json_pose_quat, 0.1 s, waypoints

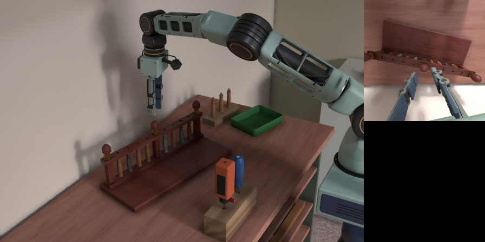R 685 14 231, 6 1 -100, -23 97 0, 40. Base. Camera -139 1143 938, 47 -74 -48, -85 -52 -4
{"arm": {"position": [0.685, 0.014, 0.231], "rotation": [0.031, -0.114, 0.993, 0.004], "gripper": 0.040}, "base": [0.000, 0.000, 0.000]}

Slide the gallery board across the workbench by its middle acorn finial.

{"arm": {"position": [0.690, 0.013, 0.188], "rotation": [0.030, -0.117, 0.993, 0.006]}, "base": [0.001, 0.001, 0.000]}
